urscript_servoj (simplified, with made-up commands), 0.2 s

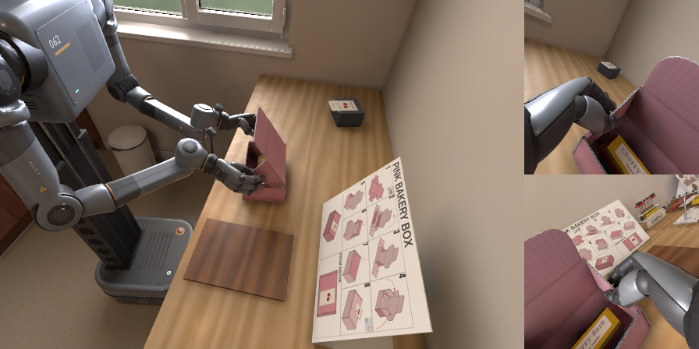R joints 4 19 -47 92 -56 -59 161, 570 -78 966, 80 40 -45, 45 -89 1, 2, tips 16 39 123, 25 60 126, 6 57 125, -14 59 120. L joints -8 9 -29 94 -62 -37 149, 576 121 965, 77 -46 -44, -51 -86 0, 2, tips 16 -36 123, 24 -56 126, 6 -54 125, -13 -51 121. Torso joints 798. Base. Camera 587 -649 1605, 0 67 -74, 100 4 3
right: servoj([0.0647, 0.3313, -0.8266, 1.6088, -0.9742, -1.0286, 2.8142])
right: rq_move(249)
right: set_thumb([0.016, 0.039, 0.123])
right: set_index([0.025, 0.060, 0.126])
right: set_middle([0.006, 0.057, 0.125])
right: set_ring([-0.014, 0.059, 0.120])
left: servoj([-0.1444, 0.1541, -0.5024, 1.6362, -1.0810, -0.6515, 2.5931])
left: rq_move(249)
left: set_thumb([0.016, -0.036, 0.123])
left: set_index([0.024, -0.056, 0.126])
left: set_middle([0.006, -0.054, 0.125])
left: set_ring([-0.013, -0.051, 0.121])
set_torso([0.798])
set_base([0.000, 0.000, 0.0000])

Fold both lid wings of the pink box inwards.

right: servoj([0.0688, 0.3329, -0.8253, 1.6062, -0.9538, -1.0145, 2.8017])
right: rq_move(255)
right: set_thumb([0.017, 0.044, 0.122])
right: set_index([0.024, 0.054, 0.124])
right: set_middle([0.006, 0.054, 0.124])
right: set_ring([-0.014, 0.060, 0.120])
left: servoj([-0.1335, 0.1530, -0.5066, 1.6197, -1.0607, -0.6457, 2.5775])
left: rq_move(254)
left: set_thumb([0.020, -0.054, 0.117])
left: set_index([0.022, -0.034, 0.117])
left: set_middle([0.006, -0.050, 0.124])
left: set_ring([-0.013, -0.049, 0.120])
set_base([0.000, 0.000, 0.0002])
